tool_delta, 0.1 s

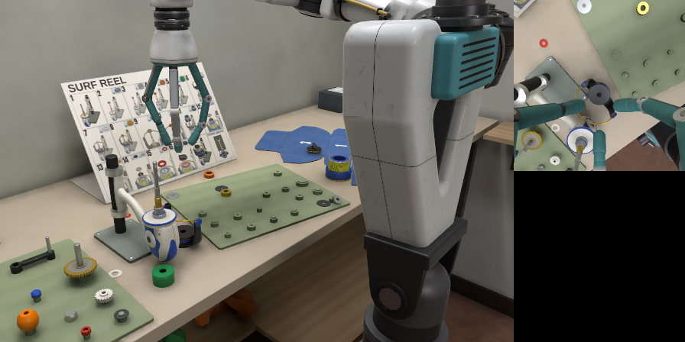R -144 284 805, 0 100 -1, 91 0 -40, 37, tips 0 -25 200, 22 13 200, -21 13 200. Camera 486, 0 39 92, 100 -1 0

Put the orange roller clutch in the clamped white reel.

R560483526500501522499t500500500i500500500m500500500
